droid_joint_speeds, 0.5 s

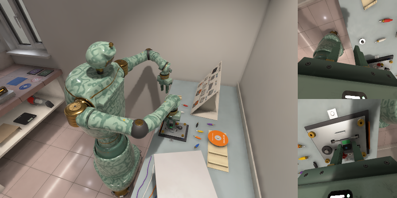R joints 94 1 -93 75 -127 102 132, 501 49 54, 0 0 -100, -100 0 0, 27. L joints 94 73 -80 128 129 -116 -26, 393 313 133, 1 1 -100, 87 -50 0, 38. Torso joints 270. Base. Camera 617 -654 857, -27 73 -63, 95 31 -5

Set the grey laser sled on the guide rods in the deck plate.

[-0.03, -0.01, -0.01, -0.02, -0.01, -0.03, 0.01, 0.81, 0.00, 0.00, 0.00, 0.00, 0.00, 0.00, 0.00, 0.65, 0.000, 0.000, 0.000, 0.000]
